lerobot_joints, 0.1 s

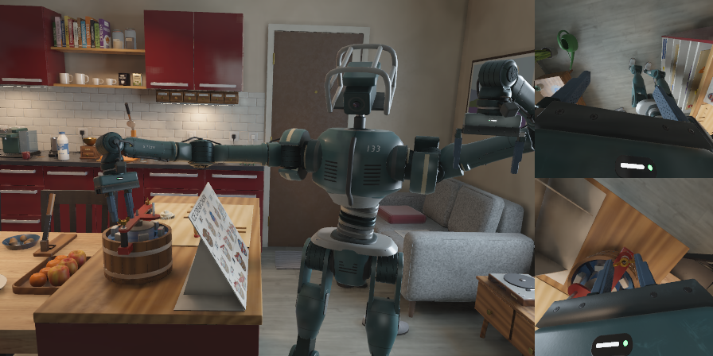R joints 88 59 -70 37 -89 101 -90, 506 -573 225, 10 26 -96, 93 -37 0, 36. L joints 155 67 -117 108 -56 115 -137, 322 339 424, 0 0 -100, 0 -100 0, 110. Torso joints 480. Base. Camera 1352 195 564, -91 -36 -20, -37 93 3
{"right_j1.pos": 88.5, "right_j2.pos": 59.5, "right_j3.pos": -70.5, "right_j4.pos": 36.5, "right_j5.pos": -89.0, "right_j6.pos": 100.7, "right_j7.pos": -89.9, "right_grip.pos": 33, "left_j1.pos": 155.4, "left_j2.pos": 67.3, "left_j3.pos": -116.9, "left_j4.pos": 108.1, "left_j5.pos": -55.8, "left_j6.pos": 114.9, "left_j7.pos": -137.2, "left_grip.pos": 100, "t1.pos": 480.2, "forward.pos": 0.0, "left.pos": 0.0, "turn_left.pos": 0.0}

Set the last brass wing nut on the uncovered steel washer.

{"right_j1.pos": 87.6, "right_j2.pos": 59.7, "right_j3.pos": -70.3, "right_j4.pos": 37.0, "right_j5.pos": -88.7, "right_j6.pos": 100.0, "right_j7.pos": -89.9, "right_grip.pos": 21, "left_j1.pos": 155.4, "left_j2.pos": 67.3, "left_j3.pos": -116.9, "left_j4.pos": 108.1, "left_j5.pos": -55.8, "left_j6.pos": 114.9, "left_j7.pos": -137.2, "left_grip.pos": 100, "t1.pos": 480.2, "forward.pos": 0.0, "left.pos": 0.0, "turn_left.pos": 0.0}
